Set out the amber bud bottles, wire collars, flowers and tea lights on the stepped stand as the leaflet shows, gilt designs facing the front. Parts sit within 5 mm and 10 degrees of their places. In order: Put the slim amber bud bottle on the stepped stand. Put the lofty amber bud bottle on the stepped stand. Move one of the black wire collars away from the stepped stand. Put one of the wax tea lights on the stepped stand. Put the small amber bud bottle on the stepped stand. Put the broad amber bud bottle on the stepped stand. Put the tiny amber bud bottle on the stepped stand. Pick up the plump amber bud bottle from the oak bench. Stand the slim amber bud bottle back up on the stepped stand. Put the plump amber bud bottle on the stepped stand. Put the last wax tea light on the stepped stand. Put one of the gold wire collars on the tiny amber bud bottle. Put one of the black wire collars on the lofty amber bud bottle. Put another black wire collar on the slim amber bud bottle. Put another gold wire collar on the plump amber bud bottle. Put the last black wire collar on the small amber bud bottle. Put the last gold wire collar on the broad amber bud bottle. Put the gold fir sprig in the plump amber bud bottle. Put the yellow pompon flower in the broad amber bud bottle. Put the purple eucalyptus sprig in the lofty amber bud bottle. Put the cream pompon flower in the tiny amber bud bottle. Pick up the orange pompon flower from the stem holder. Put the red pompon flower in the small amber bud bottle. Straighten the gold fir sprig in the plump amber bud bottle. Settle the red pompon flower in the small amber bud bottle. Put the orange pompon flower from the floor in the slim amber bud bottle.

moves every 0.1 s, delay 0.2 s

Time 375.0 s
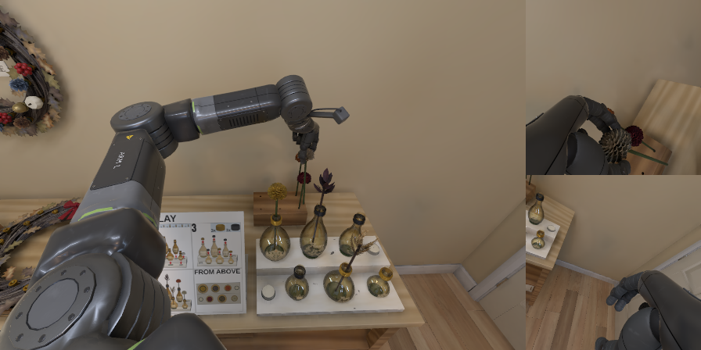C537 R634558223500600500530500595043t515518624i524576626m507576625r490540566l479539560e608553139 L534584383502600501453502412038t515480624i524427625m506427626r490460564l479460558e443549346 E543537

L533473462501500499500i500501499
L533477462
L534479460
L535484459500500499500l500501501e538483496
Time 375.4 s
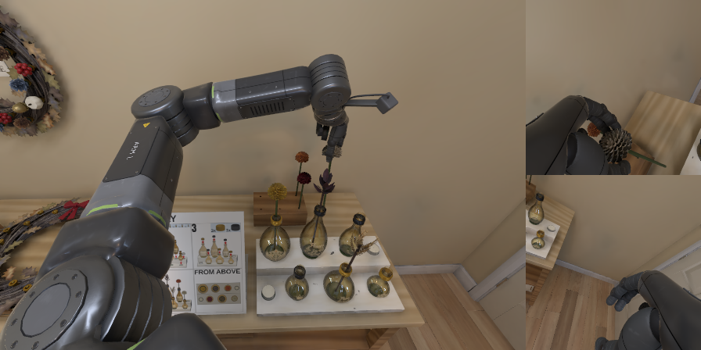C537 R634558223500600500530500595043t515518624i524576626m507576625r490540566l479539560e608553139 L548573368503600502453503412038t515480624i524427626m506427626r490460565l479460558e455542347 E543537

L536490459e539485494
L536494458501500499500e542487492
L536500458501500499500e543492491
L535503459e543495489
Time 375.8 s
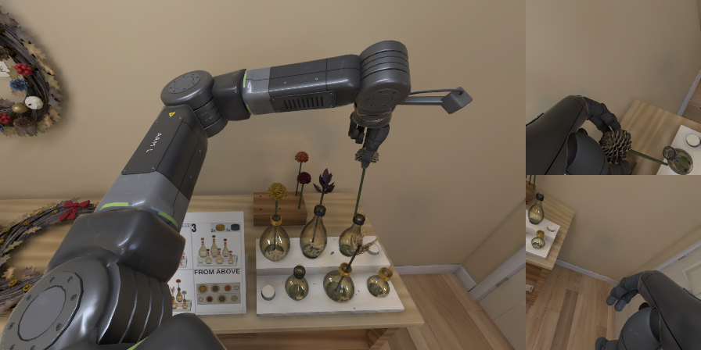C537 R634558223500600500530500595043t515518624i524576626m507576625r490540566l479539560e608553139 L563567351504600502453504412038t515480624i524427625m506427626r490460565l479461559e470535346 E543537

L535510460500501499500e543498487
L532519462e540503487
L526530468501500498500e534509489
L519540477
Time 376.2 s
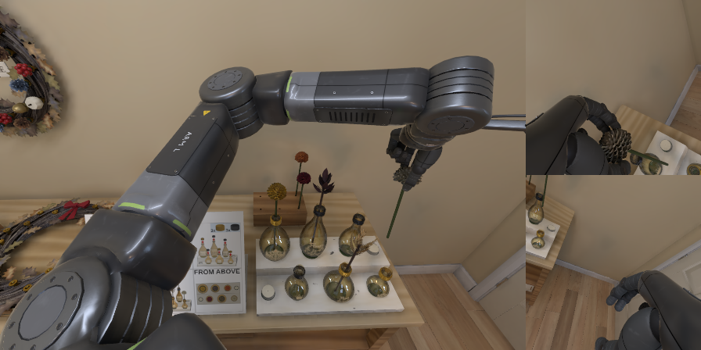C537 R634558223500600500530500595043t515518624i524576626m507576625r490540566l479539560e608553139 L578570335505600504453505412038t515480624i524427625m506427626r490460565l479461559e488533342 E543537

L510541487
L503533495
L499521498
L498508500
